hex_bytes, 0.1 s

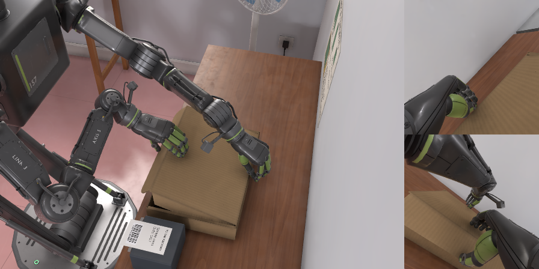R -89 923 803, 29 95 -7, 93 -30 -23, 70, tips 15 4 124, 21 89 125, 4 89 125, -13 90 122, -27 90 109. L 155 980 744, 15 99 -7, -86 17 48, 0, tips 14 -44 124, 21 -53 126, 4 -52 124, -12 -51 122, -28 -53 109. Base. Camera 1041, 0 73 68, 100 0 0

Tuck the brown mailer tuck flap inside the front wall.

8028128127D77FF801483800800800800800800800800800800800800800800800800800800800800800FFF800800800800800800800800800800800800800800800800800800
